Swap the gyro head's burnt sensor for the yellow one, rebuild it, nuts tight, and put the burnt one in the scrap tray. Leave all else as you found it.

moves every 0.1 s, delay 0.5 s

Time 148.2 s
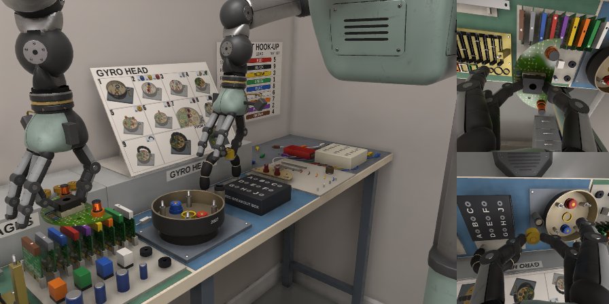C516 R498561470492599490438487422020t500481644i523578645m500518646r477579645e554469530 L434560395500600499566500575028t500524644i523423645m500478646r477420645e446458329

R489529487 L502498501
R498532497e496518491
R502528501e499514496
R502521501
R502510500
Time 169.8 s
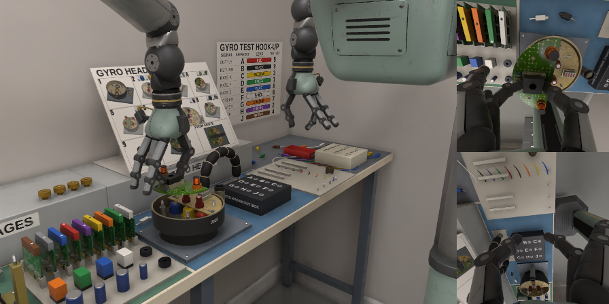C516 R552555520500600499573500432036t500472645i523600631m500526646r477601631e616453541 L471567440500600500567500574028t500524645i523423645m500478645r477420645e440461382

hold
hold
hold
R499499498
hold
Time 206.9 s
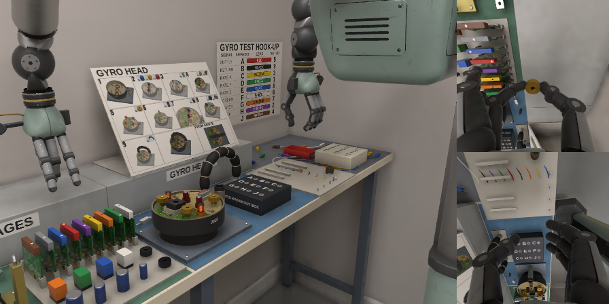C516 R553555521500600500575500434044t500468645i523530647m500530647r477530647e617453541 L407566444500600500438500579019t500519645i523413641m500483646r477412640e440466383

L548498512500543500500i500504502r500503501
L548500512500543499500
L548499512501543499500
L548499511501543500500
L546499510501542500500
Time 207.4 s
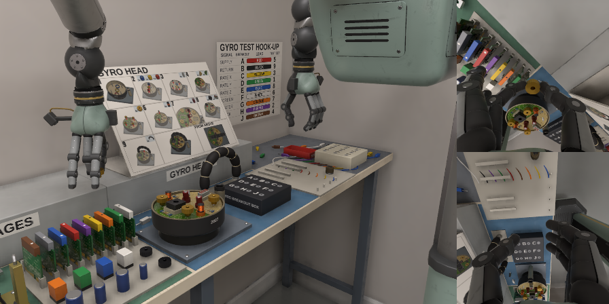C516 R553555521500600500575500434044t500468645i523530647m500530647r477530647e617453541 L431566450500600500511500599019t500519645i523418643m500483646r477420644e441460384

L543499510501539500500
L536499509500533500500
L528501506500525500500
L519508503501517499500
L511518501501510499500e505510512
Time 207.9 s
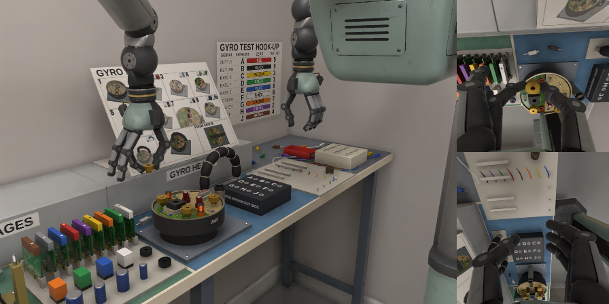C516 R553555521500600500575500434044t500468645i523530647m500530647r477530647e616453541 L457566457500600500582500558019t500519645i523422645m500483646r477422645e444456394

L505523500500505500500
L502521499500502500500
L501515498
hold
hold
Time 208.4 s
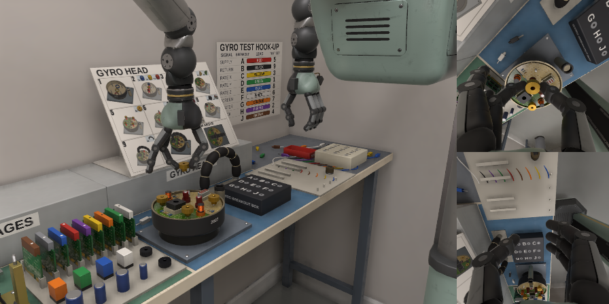C516 R553555521500600500575500434044t500468645i523530647m500530647r477530647e616453541 L475567461500600500600500505019t500519645i523422645m500483646r477422645e449454404

hold
L500499499
hold
L499501501
L499503502
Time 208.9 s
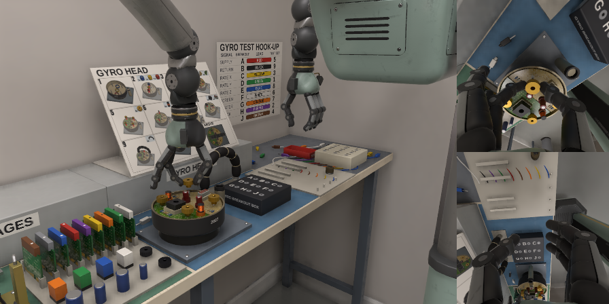C516 R553555521500600500575500434044t500468645i523530647m500530647r477530647e616453541 L477577462501600500600499500019t500519645i523422645m500483646r477422645e450460408

L500505501500500501500
L500506499
L500506498
L500506498
L500504498
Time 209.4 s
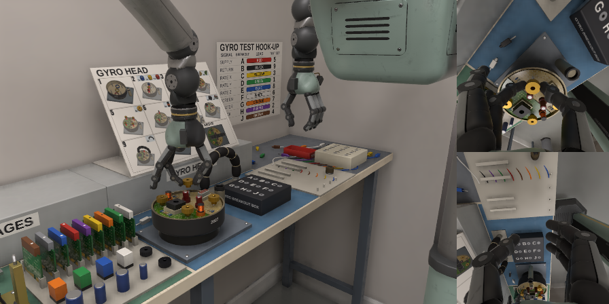C516 R553555521500600500575500434044t500468645i523530647m500530647r477530647e616453541 L476577462501600500600499500019t500519645i523422645m500483646r477422645e450460408

hold
hold
Lt500493498m500510497
Lt500498499m500503499
Lt500501500m500499500
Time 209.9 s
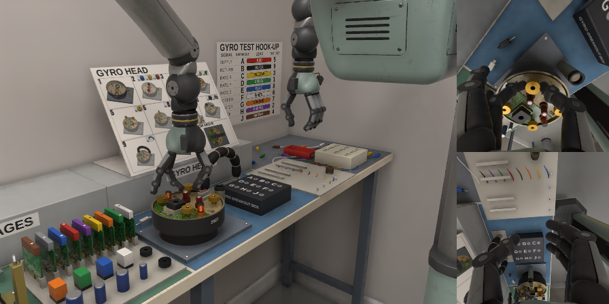C516 R553555521500600500575500434044t500468645i523530647m500530647r477530647e616453541 L476581462500600500600500500019t500519645i523422645m500483646r477422645e451462409

hold
Lt500501500m500499500
Lt500501500
Lt500503500m500497500
Lt500505500i500492496m500495500r500492496
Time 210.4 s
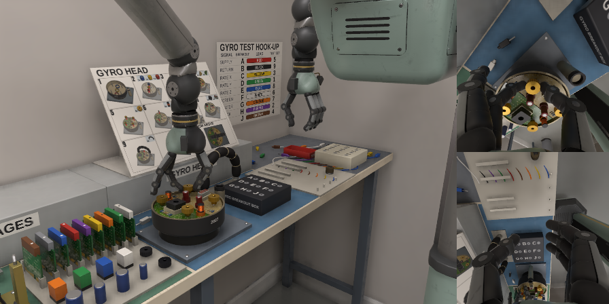C516 R553555521500600500575500434044t500468645i523530647m500530647r477530647e616453541 L476581462500600500600500500020t500520645i523422645m500482647r477422645e451463409

Li500486492r500484491
Li500481488r500483491
Lt500501500i500487491r500488492
Li500489492m500499500r500490492
L501498499i500493494r500493494
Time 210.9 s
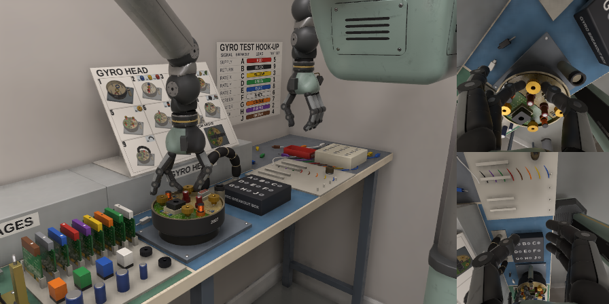C516 R553555521500600500575500434044t500468645i523530647m500530647r477530647e616453541 L476581462500600500600500500026t500523645i523422645m500480647r477422645e451463409

L501490499
L500481496501500499500i500498498r500497498
L498480483501496496500
L496483469501493493500
L494488458501490490500
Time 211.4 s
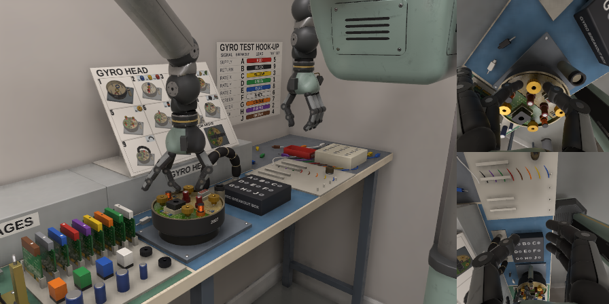C516 R553555521500600500575500434044t500468645i523530647m500530647r477530647e616453541 L476581462500600500600500500033t500526645i523402633m500476647r477404634e451463409

L494493456501489489500
L496496464501491491500
L498497476500495494500
L500498488500498497500
L500499497500499499500
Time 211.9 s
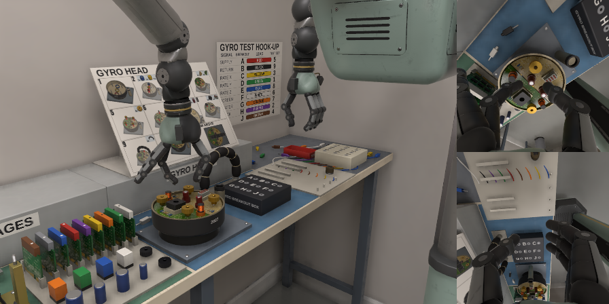C516 R553555521500600500575500434044t500468645i523530647m500530647r477530647e616453541 L475572454507600502599493507033t500526645i523398629m500476647r477397629e446458399

hold
hold
hold
Lt500507502i500504503m500493502r500504503
Lt500523505i500512510m500477504r500513510
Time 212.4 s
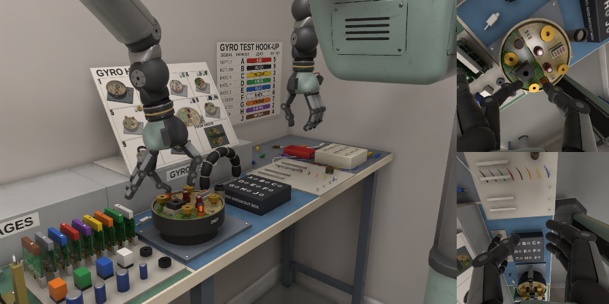C516 R553555521500600500575500434044t500468645i523530647m500530647r477530647e616453541 L474571440518598504596481519033t500526645i523398629m500476647r477398629e440458378

L501499499t500539502i500522514m500466502r500521513
Lt500539499i500524514m500459498r500523513
Lt500531496i500518509m500470496
Lt500518496r500509504
Lt500509497
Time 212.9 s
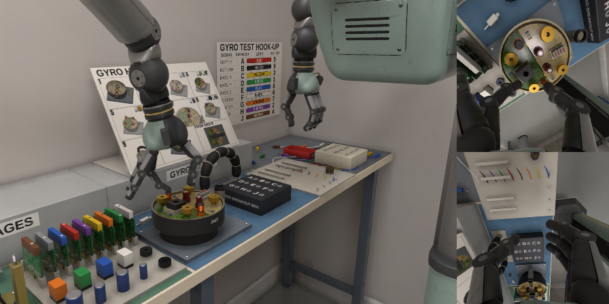C516 R553555521500600500575500434044t500468645i523530647m500530647r477530647e616453541 L474571440519598504596481519040t500529646i523400631m500472648r477400632e440458378

hold
L501501499
L503510498
L507518498
L517515497e501508510
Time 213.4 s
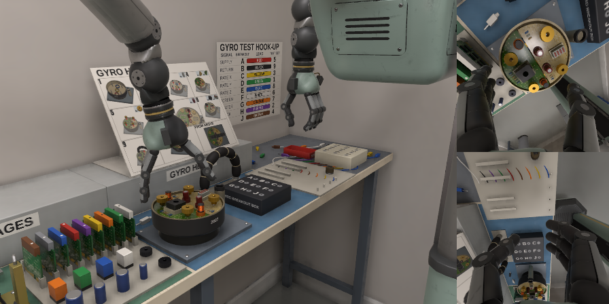C516 R553555521500600500575500434044t500468645i523530647m500530647r477530647e616453541 L474571440519598504596481519126t500573646i523425646m500427647r477425646e440458378

L525508497e502507511
L515503510e503504516
L500500524
L493498534
L494498539i500508504
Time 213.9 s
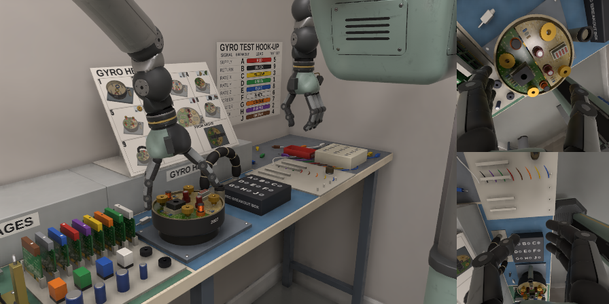C516 R553555521500600500575500434044t500468645i523530647m500530647r477530647e616453541 L476576440519598504596481519126t500575645i523426647m500426647r477426646e440461379

L496499537i500510504
L494498532i500504501m500510504
L481497510i500501500r500507503
L471498480i500498500m500502501r500510505
L480499458i500498500r500503502
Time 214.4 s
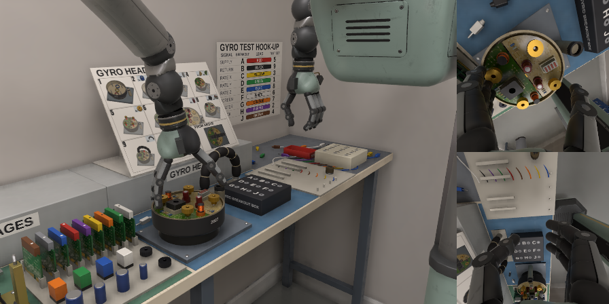C516 R552554520500600500575500434044t500468645i523530647m500530647r477530647e616453541 L479578449518598503596482521126t500575645i523421645m500420644r477426646e442463389

L503500450i500499500m500499500
L528500461r500499500
L541499481
L527500506
L505500525
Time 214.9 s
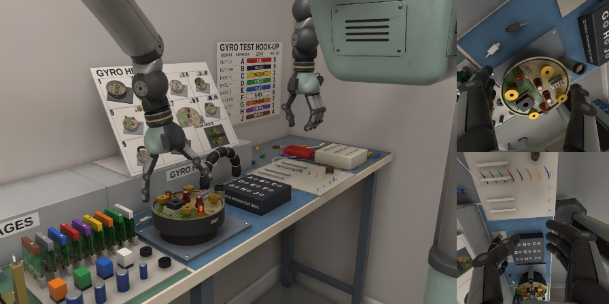C516 R553555522500600500575500434044t500468645i523530647m500530647r477530647e617453541 L470577453518598504596481520126t500576645i523426647m500427647r477426647e443463392

L494499534e508498529
L493498540i500508504e508498530
L495498537i500511505
L494498532i500504501m500510504
L481497511i500501500r500507502
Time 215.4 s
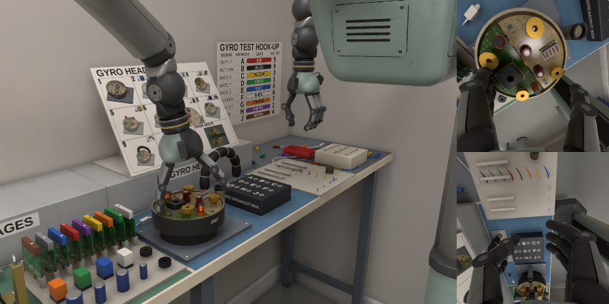C516 R553555521500600500575500434044t500468645i523530647m500530647r477530647e616453541 L481578442518598503596482520126t500575645i523423646m500426647r477426647e440463383

L471499481m500502500r500510503
L480499458r500503501
L502500450m500499500
L527500461m500499500r500499500
L541500481
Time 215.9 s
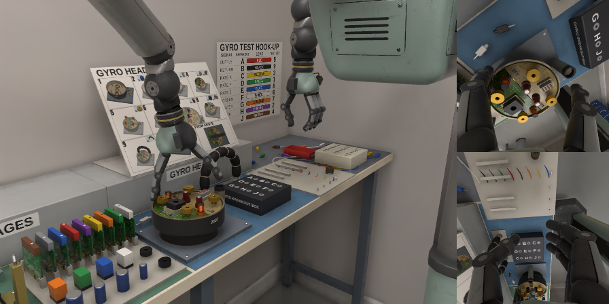C516 R552555521500600500575500434044t500468645i523530647m500530647r477530647e616453541 L477578458518598504596481520126t500575645i523427648m500425646r477418644e444464397

L528500506
L505500525
L494499534
L493497540
L495498537i500510504
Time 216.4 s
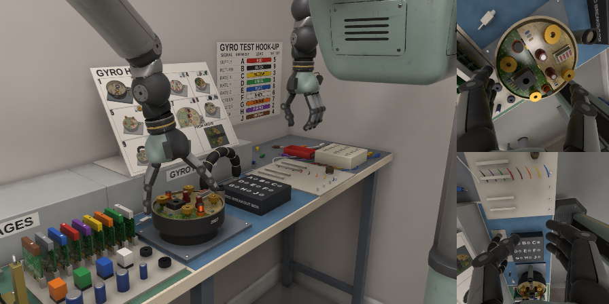C516 R552554520500600500575500434044t500468645i523530647m500530647r477530647e616453541 L477578440519598505596481519126t500575645i523427647m500426647r477426647e440462381

L494497533i500504501m500509504
L482497511i500501500m500506503e501494504
L471499481i500499500m500502501r500509504e493494480
L480499459r500503501e488495463
L502500450r500501500e489496461
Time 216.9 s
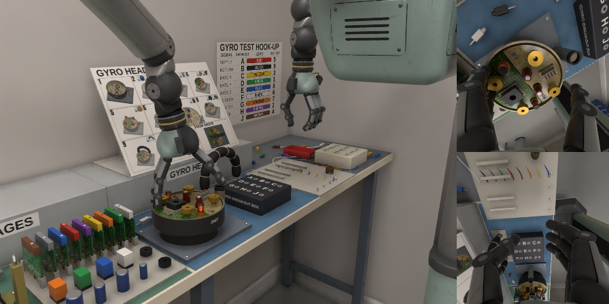C516 R552555521501600500575500434044t500468645i523530647m500530647r477530647e616453541 L478578453518598503596481521126t500575645i523425646m500419643r477425646e442464391

L527500461m500499500
L541500481r500499500
L527500506
L504500525
L494499534
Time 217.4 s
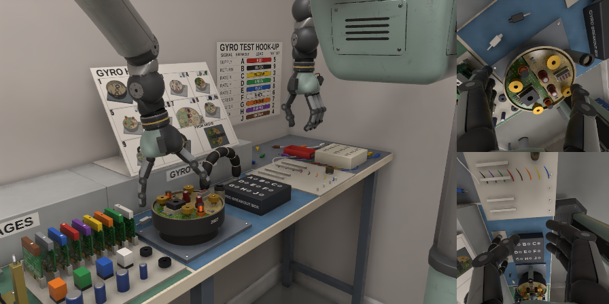C516 R553555521500600500575500434044t500468645i523530647m500530647r477530647e616453541 L470578448519598504596481519126t500576645i523426647m500427647r477427647e442462388

L493497540
L495499537i500510504
L494498532i500504501m500510504
L482497510i500501500
L471499481i500499500m500502500r500509504
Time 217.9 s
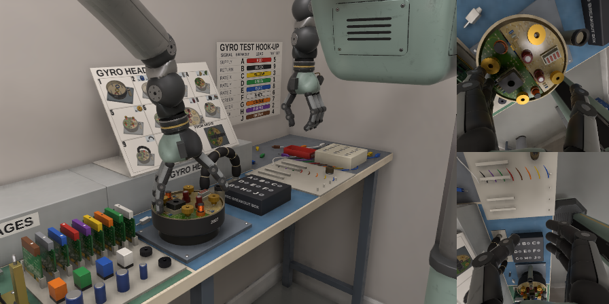C516 R553555521500600500575500434044t500468645i523530647m500530647r477530647e616453541 L480578445518598504596482521126t500575645i523417643m500426647r477426647e441463386

L480499459r500503501
L502499450i500499500m500499499
L527500461e495499478
L542500481m500499500e500502500
L528500506e504503517
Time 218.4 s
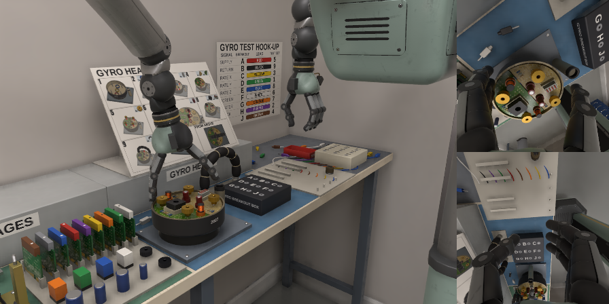C516 R553555521500600500575500434044t500468645i523530647m500530647r477530647e616453541 L473578457518598503596481520126t500576645i523427647m500427647r477424646e444464396

L504500525
L494499533
L493498539i500508503
L495499537i500511505
L494497533i500504502m500509504
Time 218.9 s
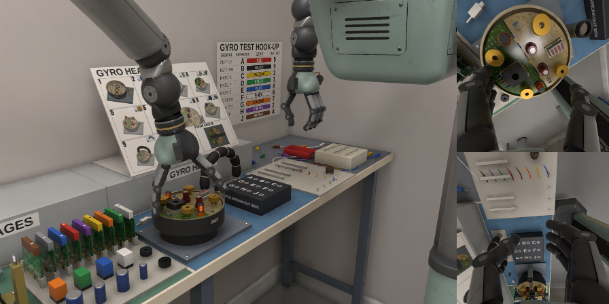C516 R553554520500600500575500434044t500468645i523530647m500530647r477530647e616453541 L481578440519598504596481519126t500575645i523426647m500426646r477427647e440463382

L481497511i500501500m500506502
L470499485i500499499m500502501r500509504
L476499482r500503501
L490499491m500499500r500501500
Lr500499500
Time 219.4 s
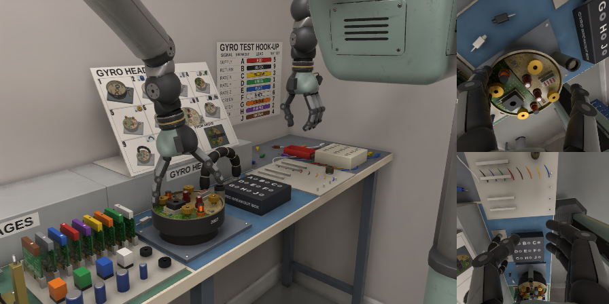C516 R552555521500600500575500434044t500468645i523530647m500530647r477530647e616453541 L477578456518598503596481521126t500575645i523427647m500423646r477418643e444464394

L501499500
L502499496
L505499477
L512499459
L529500462
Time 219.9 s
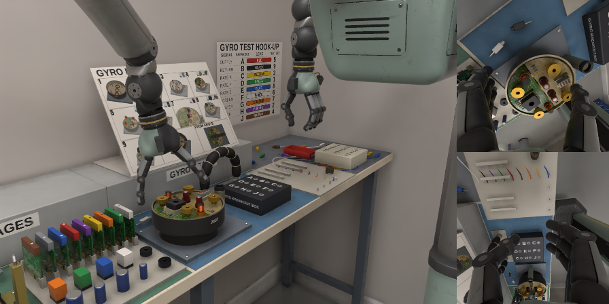C516 R553554521500600500575500434044t500468645i523530647m500530647r477530647e616453541 L468578454519598504596481519126t500575645i523426646m500426647r477427647e442463391

L541500479e500503499
L527500504e504501517
L504500525
L494499535
L494498540i500508504
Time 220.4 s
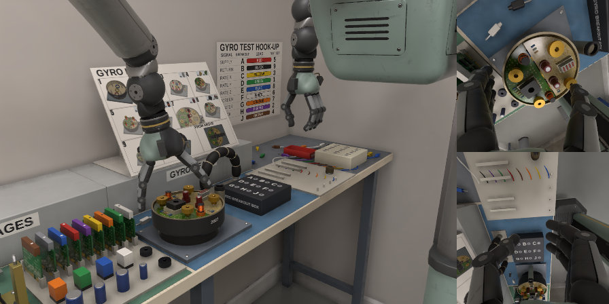C516 R553555521500600500575500434044t500468645i523530647m500530647r477530647e616453541 L472578443518598504596481519126t500575645i523426646m500426647r477426647e440462383

L495498538i500510505
L494497532i500504502m500510504
L482497510i500501500r500508503
L471499481i500499500m500502501r500510504
L480499459r500503501
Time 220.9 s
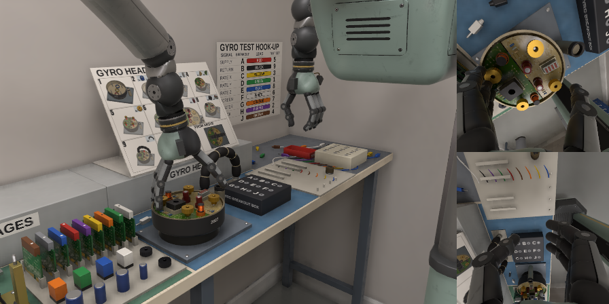C516 R552555521500600500575500434044t500468645i523530647m500530647r477530647e616453541 L479578449518598503596482521126t500575645i523421644m500419644r477426647e442463389

L502499451i500499500m500499500
L527500462r500499500
L542500480
L527499506
L505499525
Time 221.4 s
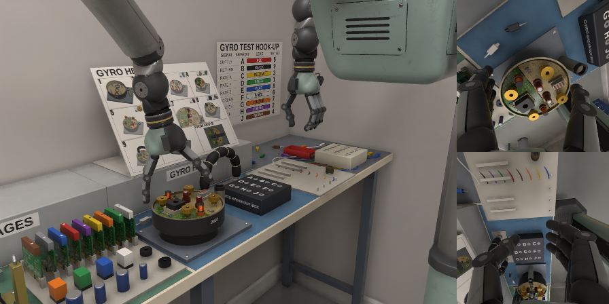C516 R553555522500600500575500434044t500468645i523530647m500530647r477530647e616453541 L470578453518598504596481520126t500576645i523426647m500427647r477427647e443463393

L494499534i500501500
L493498541e509497531
L495499538i500511505e511499531
L494497534i500504502m500510505
L481497512i500501501m500507503r500507503
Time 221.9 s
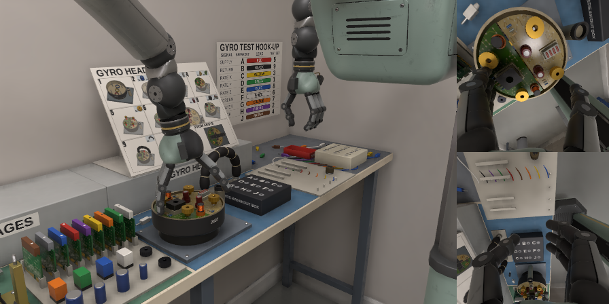C516 R553555521500600500575500434044t500468645i523530647m500530647r477530647e616453541 L481578441518598503596481520126t500575645i523423646m500426647r477426647e440464384

L471499481i500499500m500502501r500510504
L480499459i500499499r500504501
L502499450m500499499r500501500
L527500461r500499499
L541499481
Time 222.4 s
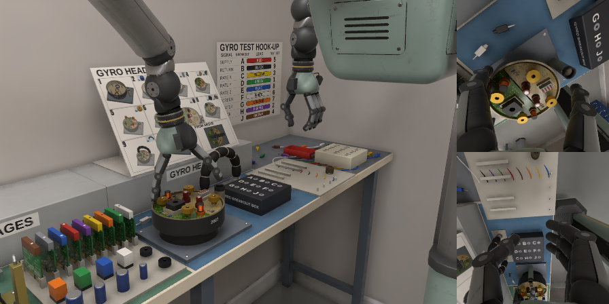C516 R552555521500600500575500434044t500468645i523530647m500530647r477530647e616453541 L477578458518598504596481521126t500575645i523427647m500424646r477418643e445464397

L527499506r500499500
L505500525
L494500535
L493497541i500508504
L495498538i500511505
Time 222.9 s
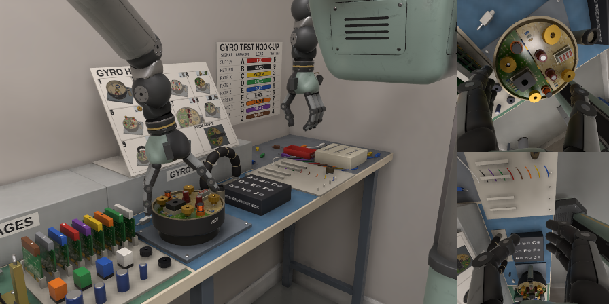C516 R552554520500600500575500434044t500468645i523530647m500530647r477530647e616453541 L477578440519598505596481519126t500575645i523426646m500426647r477427647e440462382

L495497535i500505502m500509504
L485493521i500501500m500509504
L479491495m500503502r500510505
L483485483m500501500r500504501
L495481482501499500500i500499500m500499500r500501500
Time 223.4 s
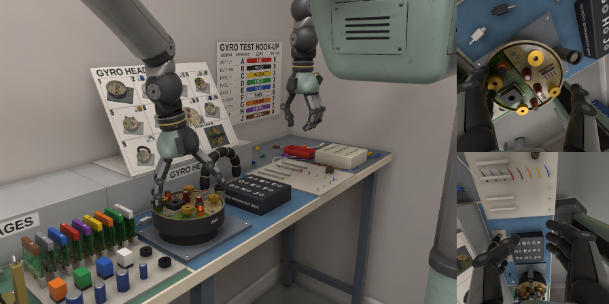C516 R552555521500600500575500434044t500468645i523530647m500530647r477530647e616453541 L478578453518598503596481521126t500575645i523424646m500418643r477425646e443464391

L505487485499489501500e496491487
L512496489498477502500e497499491
L517500489498468502500
L519500488499463501500
L519500486499461501500
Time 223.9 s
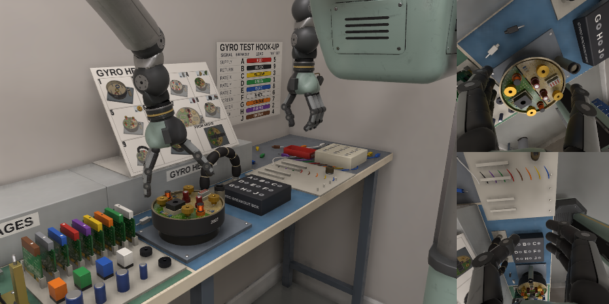C516 R553555521500600500575500434044t500468645i523530647m500530647r477530647e616453541 L471573455518598504596481520126t500576645i523427647m500427647r477427647e443461392

L519500485500460500500
Re497500500 L520500485501461500500e498509494
L519500486501462499500e500507498
L516499490502469499500
L512499492502477499500
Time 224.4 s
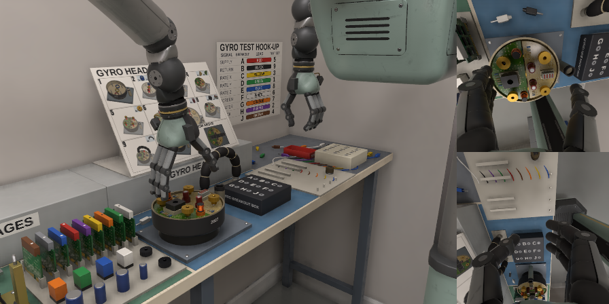C516 R553555521500600500575500434044t500468645i523530647m500530647r477530647e616453541 L479571449511599510573485566126t500575645i523426647m500426647r477427647e441462384

L506500495501488499500
hold
L500499499500499500500
hold
hold
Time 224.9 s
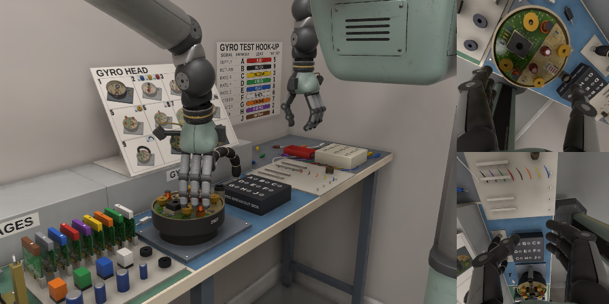C516 R553555521500600500575500434044t500468645i523530647m500530647r477530647e616453541 L488571443502598519517481597126t500575645i523426647m500426647r477427647e440466381

L501508500500501500500
L502516503500502500500
L507515513
L509508521
L494503516
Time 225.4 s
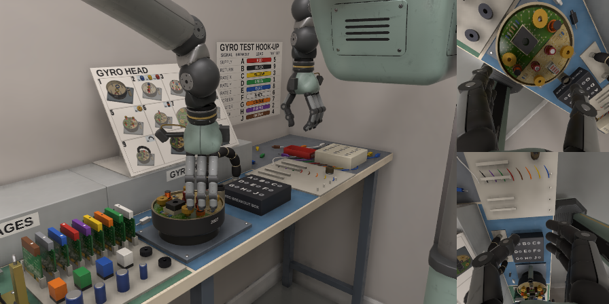C516 R553555521500600500575500434044t500468645i523530647m500530647r477530647e616453541 L489571442502598519509481598126t500575645i523426647m500426647r477427647e440468381

L476500506
L463499501
L457498504i500510504
L459499504i500512505e497493486
L465498502i500504502m500511504e497492486
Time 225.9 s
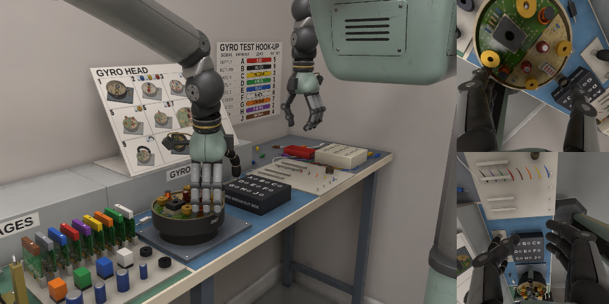C516 R553555521500600500575500434044t500468645i523530647m500530647r477530647e616453541 L491577449502598519511481598126t500575645i523426647m500426647r477427647e442472388

L484498485i500500501m500506502e496494478
L511499464i500499499m500501500r500508503
L535499468i500499499r500502501
L548499487
L544500515i500499500
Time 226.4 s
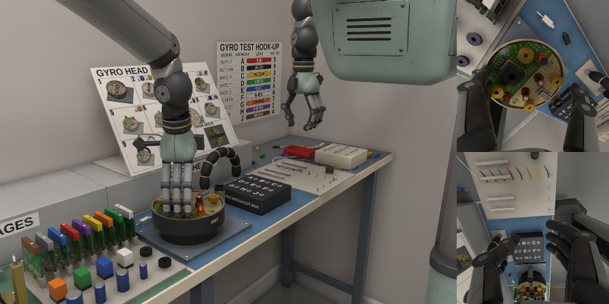C516 R552555521500600500575500434044t500468645i523530647m500530647r477530647e616453541 L473578449502598518509482598126t500575645i523427647m500423646r477418643e440470381

L530500534
L503500527e506499526
L478499510e499493497
L463498501i500503501
L457497502i500511505
